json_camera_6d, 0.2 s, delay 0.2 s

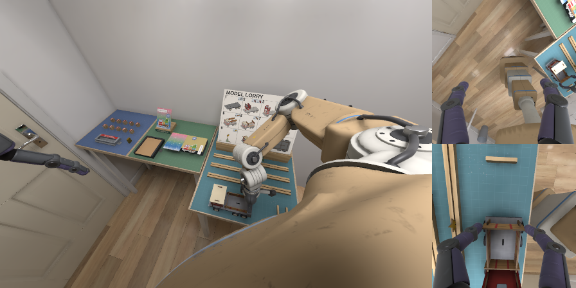R 150 260 635, 13 68 72, -24 73 -64, 75, tips 0 -47 146, 0 44 147. L -344 87 274, 0 67 74, 81 -44 39, 126, tips 0 75 146, 0 -74 147. Base. Head -36 48. Camera 1569, 0 -67 -75
{"right": {"position": [0.150, 0.260, 0.635], "rotation": [0.962, 0.086, -0.260, -0.239, 0.727, -0.644], "gripper": 0.075, "thumb": [0.000, -0.047, 0.146], "index": [0.000, 0.044, 0.147]}, "left": {"position": [-0.344, 0.087, 0.274], "rotation": [-0.587, -0.603, 0.541, 0.810, -0.436, 0.393], "gripper": 0.126, "thumb": [0.000, 0.075, 0.146], "index": [0.000, -0.074, 0.147]}, "base": [0.000, 0.000, 0.000], "head": [-0.627, 0.838]}

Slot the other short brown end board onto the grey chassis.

{"right": {"position": [0.150, 0.266, 0.642], "rotation": [0.962, 0.086, -0.259, -0.238, 0.727, -0.644], "gripper": 0.060, "thumb": [0.000, -0.036, 0.145], "index": [0.000, 0.026, 0.145]}, "left": {"position": [-0.344, 0.087, 0.274], "rotation": [-0.587, -0.604, 0.540, 0.810, -0.437, 0.392], "gripper": 0.126, "thumb": [0.000, 0.075, 0.146], "index": [0.000, -0.074, 0.147]}, "base": [0.000, 0.000, 0.000], "head": [-0.626, 0.838]}
